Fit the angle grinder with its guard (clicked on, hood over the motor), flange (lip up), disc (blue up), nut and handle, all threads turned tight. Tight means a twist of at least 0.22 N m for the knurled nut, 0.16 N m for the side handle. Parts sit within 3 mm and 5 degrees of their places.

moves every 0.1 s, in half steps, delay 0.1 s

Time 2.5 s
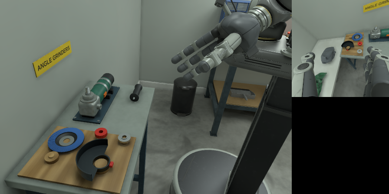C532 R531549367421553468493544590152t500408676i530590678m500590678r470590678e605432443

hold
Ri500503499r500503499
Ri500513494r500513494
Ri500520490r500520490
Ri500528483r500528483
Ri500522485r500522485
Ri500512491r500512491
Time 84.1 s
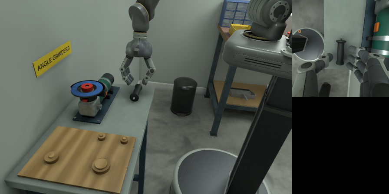C532 R494606457497598481401500516044t500465676i530532678m500532678r470532678e549456455

hold
R500508500
R500518500
R498530500
R498540500
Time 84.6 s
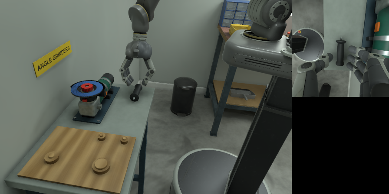C532 R494608457497598481401500516044t500465676i530532678m500532678r470532678e548457455

R498546500
R498544500
R500532500
R500518500
hold
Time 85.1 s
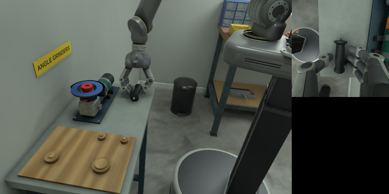C532 R494619457497598481401500516044t500465676i530532678m500532678r470532678e541465458

R502502500
R502500500500498500500
hold
hold
Rt500504500i500496500m500496500r500495500
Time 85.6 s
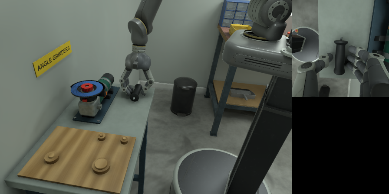C532 R494620457497598481401500515044t500465676i530532678m500532678r470533678e541465458

Rt500512500i500489500m500488500r500488500
Rt500512500i500489500r500488500
Rt500512500i500488500m500488500r500487500
Rt500501500i500501500m500500499r500499500
R500500500t500509496i500497498m500497498r500496498
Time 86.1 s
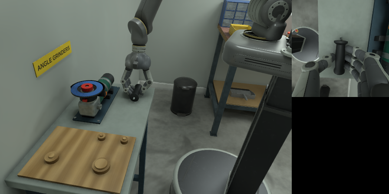C532 R494620457497598481401500515025t500474677i530523678m500523678r470522679e541465458

Rt500519492i500493497m500493497r500493496
Rt500523490i500489496m500489496r500489495
Rt500521491
Rt500522491i500487496m500487496r500487496
hold
